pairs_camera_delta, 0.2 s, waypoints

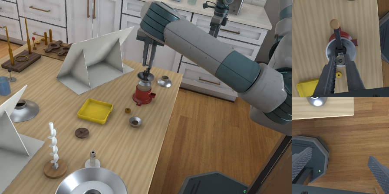R 352 -286 1383, -14 80 59, 45 -47 76, 128. L 8 -159 1213, -14 80 59, 95 28 -15, 19. Base. Camera 791, 14 -80 -59

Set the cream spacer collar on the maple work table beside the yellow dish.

R: position x=+0 y=+0 z=+0 rotation rx=+0.1 ry=+0.0 rz=+0.0 | L: position x=-5 y=-22 z=-24 rotation rx=+0.0 ry=-0.2 rz=+0.3 grip=-19 | base forward=+0 left=+0 turn_left=+0.0
